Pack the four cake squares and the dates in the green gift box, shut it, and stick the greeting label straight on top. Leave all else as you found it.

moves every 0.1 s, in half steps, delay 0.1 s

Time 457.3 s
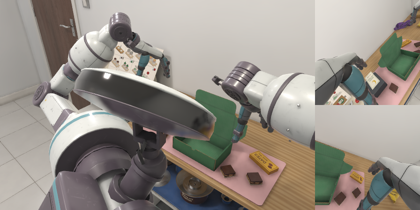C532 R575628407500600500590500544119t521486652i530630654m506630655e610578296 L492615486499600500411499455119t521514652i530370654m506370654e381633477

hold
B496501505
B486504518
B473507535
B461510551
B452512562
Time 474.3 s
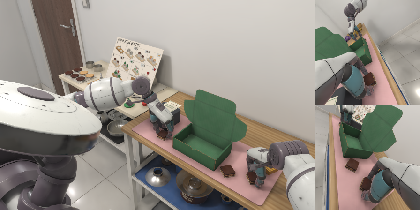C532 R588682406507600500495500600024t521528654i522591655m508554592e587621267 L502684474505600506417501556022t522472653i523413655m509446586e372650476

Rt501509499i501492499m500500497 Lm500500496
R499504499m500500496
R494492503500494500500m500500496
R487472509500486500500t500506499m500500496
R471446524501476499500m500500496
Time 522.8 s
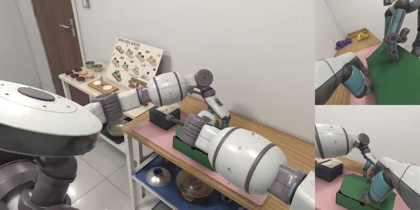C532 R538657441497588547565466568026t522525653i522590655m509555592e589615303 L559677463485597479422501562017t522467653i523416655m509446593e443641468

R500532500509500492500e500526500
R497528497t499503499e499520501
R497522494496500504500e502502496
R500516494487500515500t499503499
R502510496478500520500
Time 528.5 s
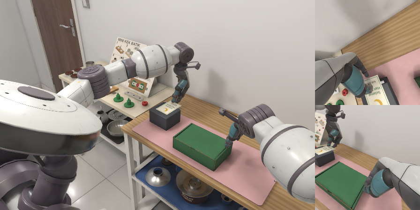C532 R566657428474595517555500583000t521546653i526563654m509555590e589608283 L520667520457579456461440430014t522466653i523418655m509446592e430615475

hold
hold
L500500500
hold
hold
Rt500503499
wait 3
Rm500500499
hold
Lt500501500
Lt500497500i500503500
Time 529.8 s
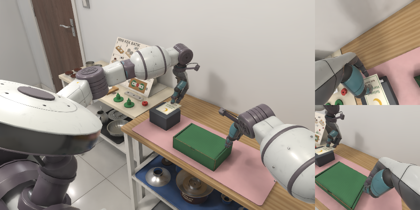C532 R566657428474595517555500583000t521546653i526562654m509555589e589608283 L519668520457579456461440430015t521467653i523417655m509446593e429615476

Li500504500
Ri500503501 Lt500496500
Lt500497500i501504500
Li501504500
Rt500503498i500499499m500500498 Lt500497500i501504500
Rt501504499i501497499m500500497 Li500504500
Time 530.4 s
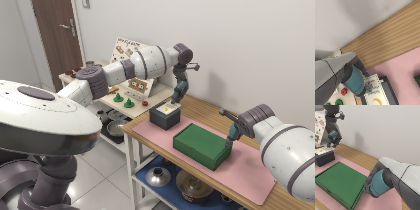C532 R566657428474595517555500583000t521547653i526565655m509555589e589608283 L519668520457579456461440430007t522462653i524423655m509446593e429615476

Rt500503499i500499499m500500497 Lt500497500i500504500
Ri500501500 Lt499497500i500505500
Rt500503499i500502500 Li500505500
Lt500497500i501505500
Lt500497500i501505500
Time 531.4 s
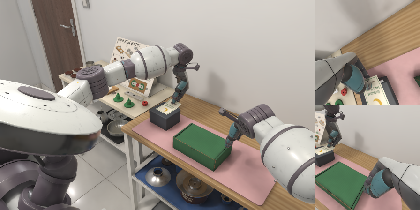C532 R566657428474595517555500583000t521546653i526562654m509555586e589608283 L519667520457579456461440430000t522457653i525435655m509446592e429615476

Lt501491498m500500496
Ri500503500 Lm500500496
Lm500500496
Lt501493498m500500496
Lm500500496
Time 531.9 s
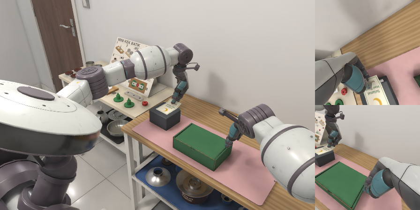C532 R566657428474595517555500583000t521546653i527562654m509555586e589608283 L519667519457579456461439431000t521455653i525436654m509446585e430615476

Rt500502498 Lm500500496
L499496499m500500496
Rt500503499 L497488497m500499497
L493476493t501493498e487482504
L490464490m500499499
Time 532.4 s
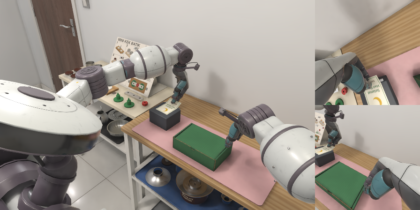C532 R566657428474595517555500583000t521546652i527562654m509555586e589608283 L518666519457579456461439431000t522454653i525437654m509445579e429615476

Rt500503499 L488454487501500499500
L486452485
L485448481503498497500
L485444478504496496500t501496499i501503500
L488444473507488493500t501498499i500500501m500500501e457474507
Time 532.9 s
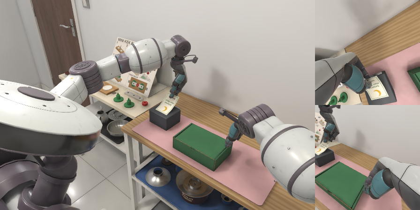C532 R567657428474595517555500583000t521546652i527562654m509555586e589608283 L515654515459580457460442429000t522453652i525437654m509444578e421608478

L494452464507478493500i500501499m500500502
L502464458506468495500t501500500i500501499m500501504
L509474454504464496500m500501504
L513484455503462497500t500499500
L516490452500462497500m500500502
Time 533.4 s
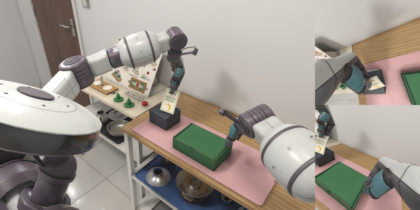C532 R566657428474595517555500583000t521546652i527562654m509555586e589608283 L516643504474585455477449417000t522454652i525436654m509445583e414605479

L519494450499464499500t500499500i500501500e500486497
L522498450496464498500e502474496
L522500450494462500500e507482496
L522506450493462501500t500498499i500502499e510488496
Re500498500 L523504451493464498500t500499500i500501500e506476495
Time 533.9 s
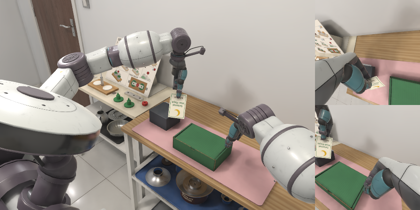C532 R566657428474595517555500583000t521546652i527562654m509555586e589608283 L521643492491585448502448414000t522454652i525436655m509445584e414602478

L520502451493464498500t500498500i500502500e507478496
L517500451494462500500t500499500
L519504450494462500500i500501499
L522506453493464498500t500496499i500503499
L522506453492464500500
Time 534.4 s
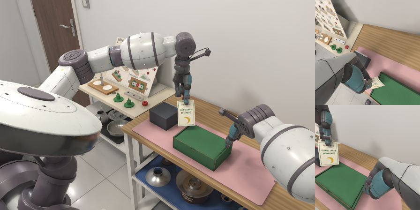C532 R566657428474595517555500583000t521546652i527562654m509555586e589608283 L528643478513582445533444424000t522455653i525437654m509445584e417599478

L522504450492462500500t501495499
L522502447494462500500e509498498
Re500498500 L520504448494464500500t501495499e510494496
Ri500504500 L520502448493464498500t501494499
L522500447493464498500t501494498i501503499m500500499
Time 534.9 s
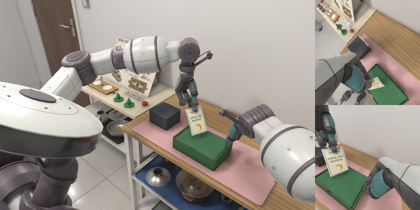C532 R567657428474595517555500583000t521546652i527562654m509555586e589607283 L535644464532579448555440443000t522454653i525437655m509445584e420599477

L520508446493464501500t501493498m500500498
L520504454494468500500i501504499m500500497
L514502465494476500500t501492498m500499497
L506500480497486500500i500504499
L503500492i500505498m500499498
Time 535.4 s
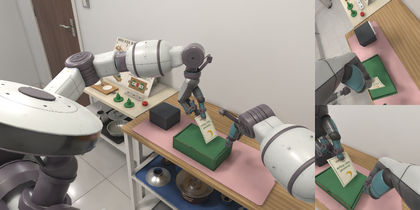C532 R567657428474595517555500583000t521546652i527562654m509555586e589608283 L540645453547577456568437463000t522453653i526437655m509445581e423600476

hold
Lt501494498i501507498
hold
L500504500499500499500
L499512499500498497500
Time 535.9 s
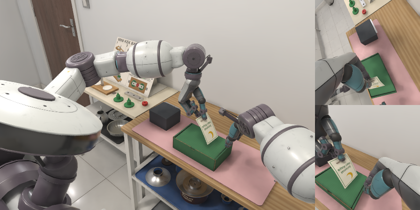C532 R566657428474595517555500583000t521546652i527562654m509555586e589608283 L540645453547577456569437464000t522453653i525436655m509444579e423601476

L497522497503496497500
L496532496503494497500
L494536497503494497500
L490536501503494497500e486510505
L488530508e483506505
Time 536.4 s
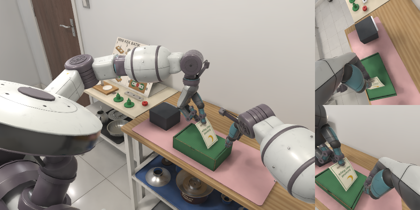C532 R566657428474595517555500583000t521546652i527562654m509555586e589608283 L540652452551576460569436465000t522453653i525437655m509444579e420604478

L485526511
L487524512
L488526511
L491522508
L494514505
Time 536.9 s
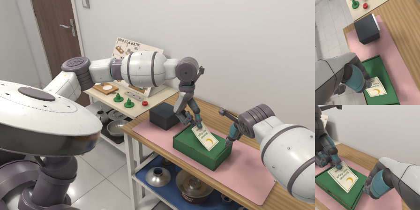C532 R566657428474595517555500583000t521546652i527562654m509555586e589608283 L536660455552576461568436466000t522453653i525437655m509444579e416607479

L497506503
L499502501
hold
hold
L500504503499498501500
L500508503
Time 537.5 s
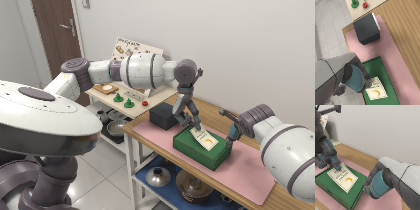C532 R566657428474595517555500583000t521546652i527562654m509555586e589608283 L536661455552576461569436466000t522453653i525437655m509444579e415608479

L498514504497498503500
L497516506
L498516504499498501500
L500510503
L499504501
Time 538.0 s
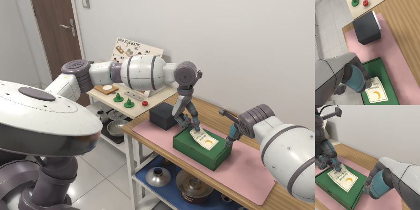C532 R566657428474595517555500583000t521546652i527562654m509555586e589608283 L535664456551576460570436468000t522453653i525437655m509444579e415610479

hold
L500500500
hold
R499502501
R490506510499500499500
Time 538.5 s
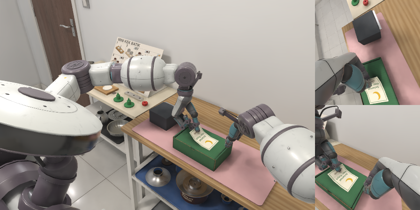C532 R566657428474595517555500583000t521546652i527562654m509555586e589608283 L535665456551576460570436468000t522453653i525437655m509444579e415610479

R478512520497500497500
R462518538496500493500
R450520552495500491500
R443520559495500491500
R444518554495500491500
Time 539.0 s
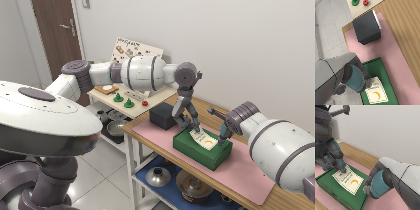C532 R558661437478597514555500583000t521546652i527562654m509555586e589608298 L535665456551576460570436468000t522453653i525437655m509444579e415610479

R456518541496500493500
R472516526497500494500 Lt502493498i501505498m500500499
R488514511
R497514503
R501514499
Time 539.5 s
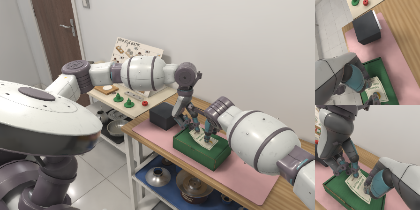C532 R550665445483598511555500583000t521546652i527562654m509555586e587608309 L535665456551576460570436468000t522452653i525436655m509444579e415610479

R501514499
R501514499
R501516499t500505499i500501500
R503516500m500500499
Rt500506499i499500499m500500498
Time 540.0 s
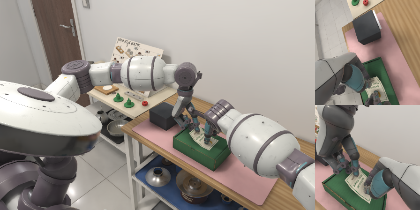C532 R550667444483598512555499583000t521546652i527562654m509555586e588610308 L535665456551576460570436468000t522452653i525436655m509444578e415610479

hold
Rt501507499
Rm500500499 Lt502496499i501505499
R503518500i500499500 Lt500499500i500502500
Lt500501500i500499500
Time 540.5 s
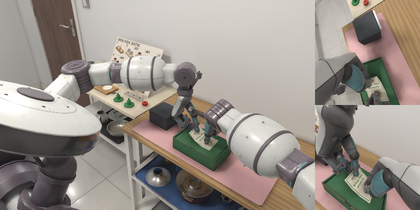C532 R550667444483598511555500583000t521547653i526562654m509555583e588610308 L535664456551576460570436468000t522452653i525436655m509444578e415610479

hold
Rt501507499i500497499 Lt500500499i499497500
Lt500500499i499493501
Ri500497499 Lt500501499i499492500
Rt501504499i500499499m500500502 Lt500506500i498483501m500501504
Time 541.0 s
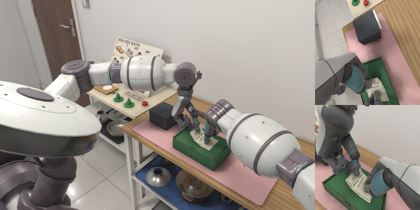C532 R550667444483598512555500583000t521548653i525563655m509555583e588610308 L535664456551576460570436468000t521455653i525437654m509444578e415610479

Rm500500504 Li498480499m500502509
R501518501m500500505 Lt500504501i498486498m500501509
Rt500504499m500500504 L498500504501500501500t500500501i499492498m500499505
L497500506505500506500i499497499m500499504
Rm500500502 L497500506511498512500t500499500i500499500
